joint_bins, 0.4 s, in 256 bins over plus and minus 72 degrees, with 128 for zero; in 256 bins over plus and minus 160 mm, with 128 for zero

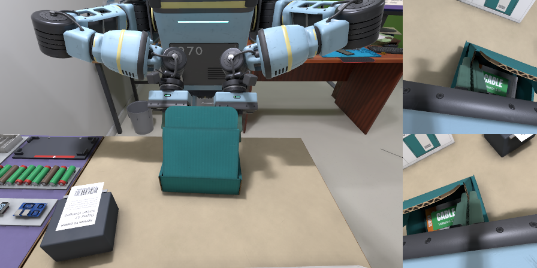R joints 118 27 -107 124 39 -88 113, 507 -89 939, 71 -5 -70, -13 -99 -6, 2. L joints 122 28 -112 124 40 -82 113, 512 97 938, 71 2 -71, 9 -99 6, 2. Torso joints 425. Base. Camera 949 25 1293, -79 -4 -62, -4 100 -1

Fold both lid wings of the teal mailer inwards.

123 124 116 133 101 118 142 0 122 124 117 134 101 116 144 0 129 128 128 128
